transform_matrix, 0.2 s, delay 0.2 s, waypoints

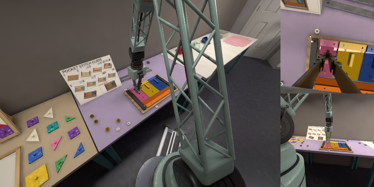R 683 68 52, -1 0 -100, 42 -91 0, 14. Base. Head -13 48. Camera 57 192 705, 66 -15 -74, -23 -97 0
matrix: 0.909 0.416 -0.006 0.683 0.416 -0.909 -0.004 0.068 -0.007 0.001 -1.000 0.052; gripper: 0.014
base: 0.000 0.000 0.000
head: -0.230 0.832

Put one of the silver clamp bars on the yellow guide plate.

matrix: 0.906 0.423 -0.008 0.687 0.423 -0.906 -0.003 0.067 -0.008 0.000 -1.000 0.078; gripper: 0.026
head: -0.223 0.834
